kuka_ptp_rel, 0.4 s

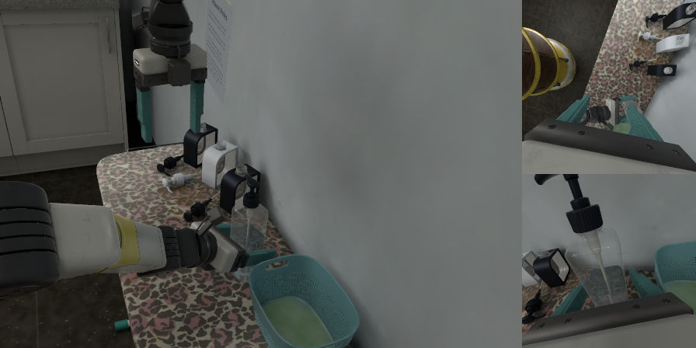R joints 5 77 30 77 3 -31 135, 880 100 804, 84 34 -43, 37 -93 0, 86. L joints 4 43 15 60 -20 80 -70, 725 158 1062, 0 0 -100, 99 16 0, 80. Camera 553 -577 1467, 37 75 -55, 92 -38 9

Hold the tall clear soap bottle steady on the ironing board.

R: PTP_REL {A1 -0.04, A2 -0.01, A3 -0.03, A4 -0.04, A5 0.07, A6 0.06, A7 -0.03}
R: GRIP(53.0)
